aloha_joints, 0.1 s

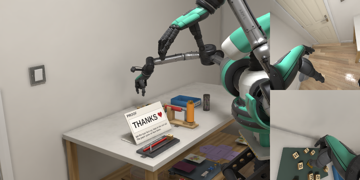R joints -41 111 33 71 76 -61 66, 532 -636 131, 0 1 -100, 48 -87 -1, 34, tips 14 13 124, 15 80 125, 6 44 74, -10 40 66, -21 39 60. L joints 143 66 -72 91 94 -115 26, 378 356 511, 1 0 -100, -100 0 -1, 96, tips 15 12 123, 21 -106 124, 4 -106 125, -13 -107 122, -28 -104 102. Torso joints 246. Base. Camera 479 1275 652, 4 -97 -25, -100 -3 -4
[2.499, 1.156, -1.265, 1.593, 1.647, -2.013, 0.461, 1.00, 0.015, 0.012, 0.123, 0.021, -0.106, 0.124, 0.004, -0.106, 0.125, -0.013, -0.107, 0.122, -0.028, -0.104, 0.102, -0.707, 1.934, 0.584, 1.241, 1.319, -1.062, 1.149, 0.35, 0.014, 0.013, 0.124, 0.015, 0.080, 0.125, 0.006, 0.044, 0.074, -0.010, 0.040, 0.066, -0.021, 0.039, 0.060, 0.246, 0.000, 0.000, 0.000]

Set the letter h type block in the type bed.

[2.499, 1.155, -1.265, 1.593, 1.648, -2.014, 0.462, 1.00, 0.015, 0.012, 0.123, 0.021, -0.106, 0.124, 0.004, -0.106, 0.125, -0.013, -0.107, 0.122, -0.028, -0.104, 0.102, -0.969, 2.126, 0.597, 0.987, 1.431, -1.070, 1.400, 0.35, 0.015, 0.014, 0.124, 0.015, 0.080, 0.125, 0.006, 0.044, 0.074, -0.010, 0.040, 0.066, -0.021, 0.039, 0.060, 0.246, 0.000, 0.000, 0.000]
